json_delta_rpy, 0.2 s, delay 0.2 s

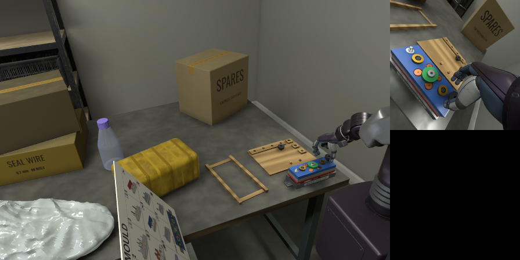R 487 -196 78, 0 0 -100, 92 38 0, 43, tips 9 8 105, 20 63 105, 5 63 105, -9 34 55, -18 33 50. Base. Camera -256 405 741, 84 -13 -52, -20 -98 -7

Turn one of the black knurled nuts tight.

{"arm": {"position": {"x": 8.9, "y": -16.9, "z": -0.8}, "rotation": {"roll": 0.0, "pitch": -0.1, "yaw": 0.6}, "grip": 0.41, "thumb": {"thumb_x": 0.3, "thumb_y": 1.4, "thumb_z": 0.3}}}
